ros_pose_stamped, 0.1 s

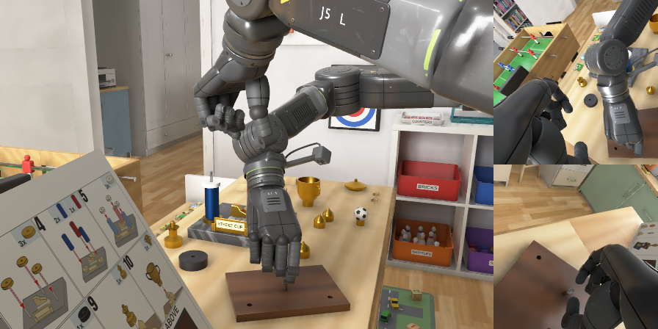R 513 -19 784, 0 0 -100, -13 99 0, 11, tips 17 28 107, 18 65 108, 6 43 74, -10 41 66, -22 39 60. L 569 26 1000, -12 -7 -99, -49 87 0, 28, tips 16 -17 107, 16 -76 108, 6 -44 74, -10 -40 66, -21 -39 60. Base. Camera 596 604 1125, -4 -97 -25, -100 5 0
right_pose: {position: {x: 0.5125, y: -0.0192, z: 0.7836}, orientation: {x: 0.064, y: -0.998, z: 0.002, w: 0.001}}
right_gripper: {position: 0.0109}
right_thumb: {thumb_x: 0.0171, thumb_y: 0.0285, thumb_z: 0.1066}
right_index: {index_x: 0.0175, index_y: 0.0652, index_z: 0.1078}
right_middle: {middle_x: 0.0061, middle_y: 0.0435, middle_z: 0.0740}
right_ring: {ring_x: -0.0101, ring_y: 0.0407, ring_z: 0.0660}
right_little: {little_x: -0.0216, little_y: 0.0391, little_z: 0.0600}
left_pose: {position: {x: 0.5689, y: 0.0261, z: 0.9999}, orientation: {x: 0.252, y: -0.965, z: 0.020, w: 0.069}}
left_gripper: {position: 0.0276}
left_thumb: {thumb_x: 0.0160, thumb_y: -0.0172, thumb_z: 0.1070}
left_index: {index_x: 0.0161, index_y: -0.0761, index_z: 0.1078}
left_middle: {middle_x: 0.0063, middle_y: -0.0436, middle_z: 0.0739}
left_ring: {ring_x: -0.0097, ring_y: -0.0399, ring_z: 0.0661}
left_little: {little_x: -0.0211, little_y: -0.0388, little_z: 0.0595}
base: {forward: 0.0000, left: 0.0000, turn_left: 0.000}

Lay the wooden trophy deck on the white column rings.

right_pose: {position: {x: 0.5125, y: -0.0193, z: 0.7744}, orientation: {x: 0.064, y: -0.998, z: 0.002, w: 0.001}}
right_gripper: {position: 0.0116}
right_thumb: {thumb_x: 0.0171, thumb_y: 0.0282, thumb_z: 0.1068}
right_index: {index_x: 0.0171, index_y: 0.0651, index_z: 0.1080}
right_middle: {middle_x: 0.0055, middle_y: 0.0437, middle_z: 0.0741}
right_ring: {ring_x: -0.0102, ring_y: 0.0406, ring_z: 0.0655}
right_little: {little_x: -0.0207, little_y: 0.0391, little_z: 0.0598}
left_pose: {position: {x: 0.5690, y: 0.0263, z: 0.9999}, orientation: {x: 0.252, y: -0.965, z: 0.019, w: 0.069}}
left_gripper: {position: 0.0275}
left_thumb: {thumb_x: 0.0159, thumb_y: -0.0174, thumb_z: 0.1070}
left_index: {index_x: 0.0160, index_y: -0.0759, index_z: 0.1078}
left_middle: {middle_x: 0.0063, middle_y: -0.0436, middle_z: 0.0740}
left_ring: {ring_x: -0.0097, ring_y: -0.0398, ring_z: 0.0661}
left_little: {little_x: -0.0209, little_y: -0.0387, little_z: 0.0596}
base: {forward: 0.0000, left: -0.0001, turn_left: 0.000}
